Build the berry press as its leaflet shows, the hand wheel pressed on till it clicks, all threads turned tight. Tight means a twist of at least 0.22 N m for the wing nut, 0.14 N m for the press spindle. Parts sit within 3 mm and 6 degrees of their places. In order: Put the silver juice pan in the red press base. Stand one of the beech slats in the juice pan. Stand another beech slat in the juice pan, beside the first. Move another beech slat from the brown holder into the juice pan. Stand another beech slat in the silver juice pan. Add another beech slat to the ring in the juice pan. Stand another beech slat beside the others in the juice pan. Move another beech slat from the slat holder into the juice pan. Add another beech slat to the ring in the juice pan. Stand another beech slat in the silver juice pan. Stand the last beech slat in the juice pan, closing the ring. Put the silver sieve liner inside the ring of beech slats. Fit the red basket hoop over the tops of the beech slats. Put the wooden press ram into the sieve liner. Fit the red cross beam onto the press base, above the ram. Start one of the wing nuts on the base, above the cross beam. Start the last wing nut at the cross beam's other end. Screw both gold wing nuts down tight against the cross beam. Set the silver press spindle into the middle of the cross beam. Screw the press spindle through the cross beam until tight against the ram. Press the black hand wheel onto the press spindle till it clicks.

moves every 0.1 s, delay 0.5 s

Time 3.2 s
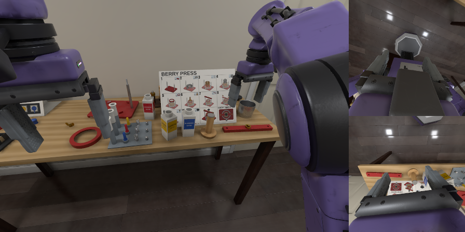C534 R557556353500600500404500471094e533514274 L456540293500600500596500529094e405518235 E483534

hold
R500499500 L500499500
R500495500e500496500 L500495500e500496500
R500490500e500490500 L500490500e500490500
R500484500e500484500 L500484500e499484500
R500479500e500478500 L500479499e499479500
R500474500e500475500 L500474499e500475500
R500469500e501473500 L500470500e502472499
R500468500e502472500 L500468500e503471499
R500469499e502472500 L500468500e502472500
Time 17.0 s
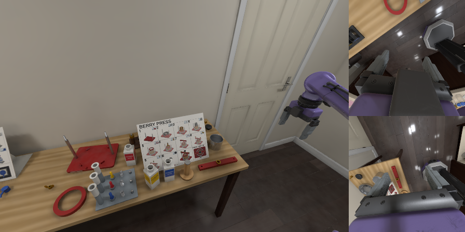C534 R631601371500600500523500403094e612558291 L376599288500600500592500460094e369562202 E483534

R502501500 B564495414
B565495413
B566494411
B566494411
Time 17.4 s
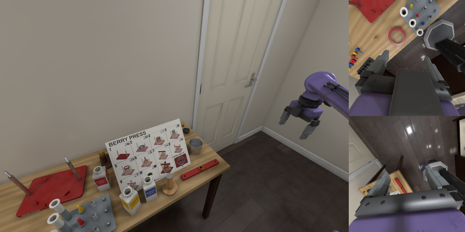C534 R631601371500600500523500403094e612558290 L376599289500600500592500460094e369562200 E483534

B565494413
B563495416
B561495419
B559495421
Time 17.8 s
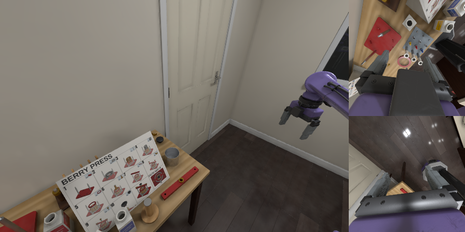C534 R631601371500600500523500403094e612558290 L376599289500600500591500460094e369562199 E483534

B556495424
B553496430
B548496437
R500500499 B544497443
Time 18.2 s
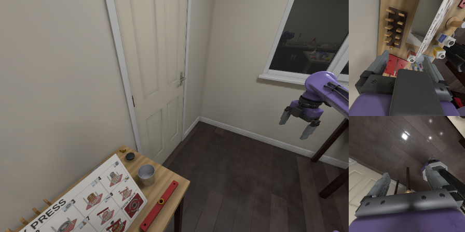C534 R631602371500600500523500403094e612558290 L376599289500600500591500460094e369562200 E483534

R499499499 B539497448
L500499497 B534498456
B529498463
B523498472
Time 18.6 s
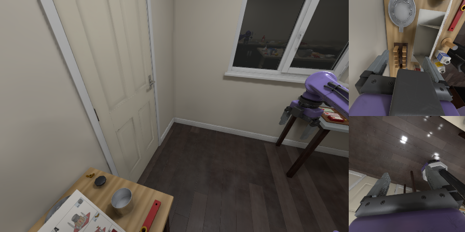C534 R631602371500600500523500403094e612558289 L376599289500600500591500460094e369562201 E483534

R500499499 B517499480
R499499499 L500499498500499500500 B510499488
R498498499 L499499496 B505499494
hold
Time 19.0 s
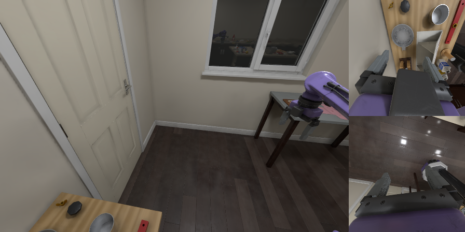C534 R631602371500600500523500403094e612557290 L376599288500600500591500460094e368562203 E483534

hold
hold
hold
hold
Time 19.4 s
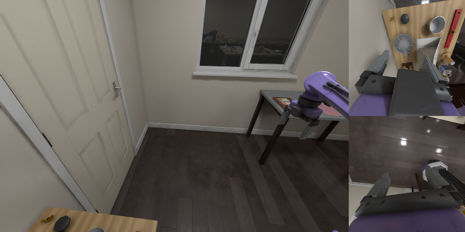C534 R630602371500600500523500403094e613557289 L376599288500600500592500460094e368562206 E483534

hold
L500500500
hold
hold
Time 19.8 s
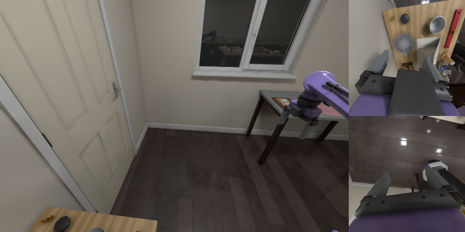C534 R630601372500600500523500403094e612557291 L376599288500600500592500460094e368562207 E483534

hold
B500500500 E501501
E516515
E544540
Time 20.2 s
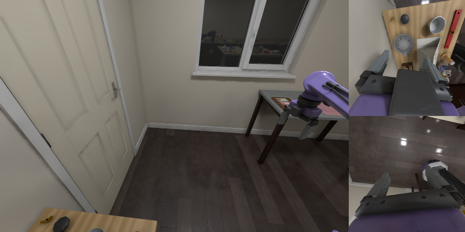C534 R630601372500600500523500403094e612557290 L376599288500600500592500460094e368562207 E483534

E572565
E586577
E575568
hold
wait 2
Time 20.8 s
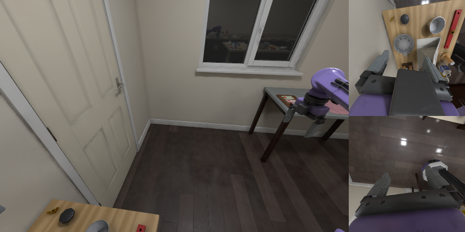C537 R637600365500600500518500402094e615556285 L379598295500600500590500456094e367561214 E486537

hold
hold
hold
hold
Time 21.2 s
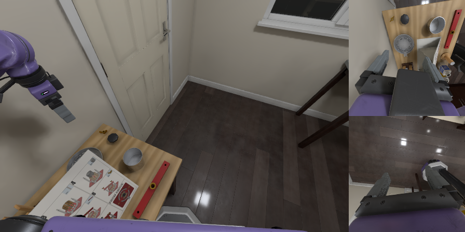C553 R673595319500600500487500401094e627551250 L405593331500600500572500430094e369556258 E504553

L493514504500506500460
L487529507500513500497e496521501
L481550510500523500500e494530499
L479563511500530500481e494531497
L483572509500535500500
L488576505500538500464
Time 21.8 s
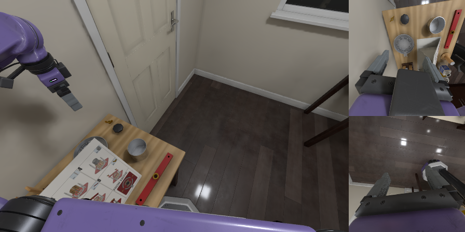C554 R675594315500600500484500401094e628550247 L408592334500600500570500428094e369555262 E506554

L494578502501540500500
L497579501501541500483
L498579501501542500500
L498579501501541500500
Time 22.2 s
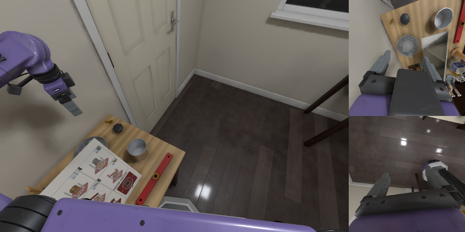C554 R675594315500600500484500401094e628550247 L403605337500600500553500415071e368563262 E506554

L499578500501539500500
L499574500501535500500
L500562500501528500500
L500548500501520500500
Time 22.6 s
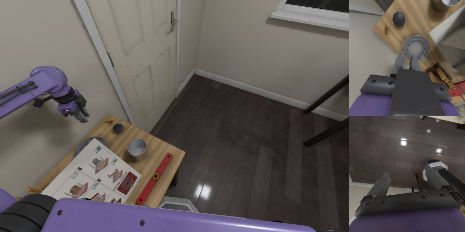C554 R675594315500600500484500401094e628550247 L400631339500600499512499401018e367568262 E506554

L500529500501512500500
L500514500
hold
hold
